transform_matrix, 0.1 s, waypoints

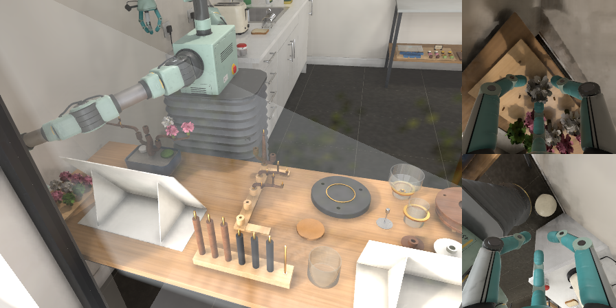R 364 -153 1180, 0 0 -100, 40 -92 0, 33, tips 0 -24 146, 21 12 146, -21 12 146. L 486 674 787, 4 5 -100, 98 -19 3, 46, tips 0 31 147, 27 -16 147, -27 -15 147. Base. Camera -554 1289 1577, 30 -76 -57, -95 -32 -8
right matrix: 0.918 0.396 -0.001 0.364 0.396 -0.918 0.003 -0.153 0.000 -0.004 -1.000 1.180; gripper: 0.033; thumb: 0.000 -0.024 0.146; index: 0.021 0.012 0.146; middle: -0.021 0.012 0.146
left matrix: 0.192 0.981 0.041 0.486 0.980 -0.193 0.048 0.674 0.055 0.031 -0.998 0.787; gripper: 0.046; thumb: 0.000 0.031 0.147; index: 0.027 -0.016 0.147; middle: -0.027 -0.015 0.147
base: 0.000 0.000 0.000

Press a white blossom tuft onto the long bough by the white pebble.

right matrix: 0.920 0.391 0.003 0.364 0.391 -0.920 0.010 -0.153 0.006 -0.008 -1.000 1.181; middle: -0.022 0.012 0.146
left matrix: 0.194 0.980 0.041 0.486 0.979 -0.196 0.048 0.674 0.055 0.031 -0.998 0.788; gripper: 0.022; thumb: 0.000 0.023 0.147; index: 0.021 -0.012 0.147; middle: -0.020 -0.012 0.147
base: 0.001 0.000 0.000
